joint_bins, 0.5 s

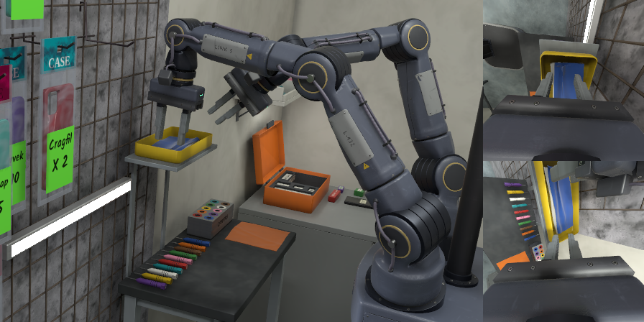R joints -39 31 7 82 -55 52 -29, 552 67 385, 70 11 -71, 71 5 71, 18. L joints -22 43 -22 45 -6 91 -82, 605 185 346, 7 1 -100, 99 7 7, 42. Torso joints 507. Base. Camera -66 1416 713, 36 -89 -28, -91 -40 10

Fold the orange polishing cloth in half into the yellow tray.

135 108 130 149 136 128 122 67 78 71 111 216 103 59 155 98 128 128 128 128
